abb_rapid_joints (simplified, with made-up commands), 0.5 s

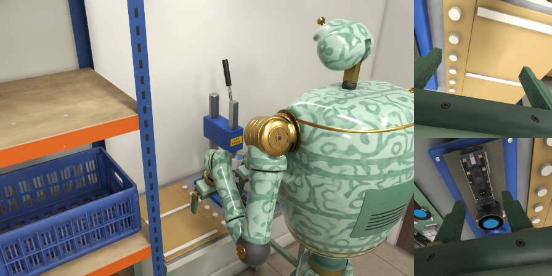R joints 66 -9 -100 88 80 -102 123, 336 129 85, 25 5 -97, -19 98 0, 52. L joints -16 12 10 142 64 -136 65, 282 309 107, 28 4 -96, -19 98 -1, 110. Torso joints 414. Base. Camera -699 732 930, 81 -35 -47, -39 -92 0
T_ROB_R: MoveAbsJ [66.5,-8.7,-100.0,88.5,79.7,-101.8,122.7], v10, fine, tool0;
T_ROB_R: g_MoveTo 51.9;
T_ROB_L: MoveAbsJ [-16.2,12.0,9.6,142.1,64.2,-135.7,64.7], v10, fine, tool0;
T_ROB_L: g_MoveTo 109.5;
Set_torso [413.8];
Set_base [0.0,0.0,0.0];

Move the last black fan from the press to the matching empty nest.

T_ROB_R: MoveAbsJ [62.5,-8.9,-101.6,82.5,73.5,-95.6,117.2], v80, fine, tool0;
T_ROB_L: g_MoveTo 110.0;
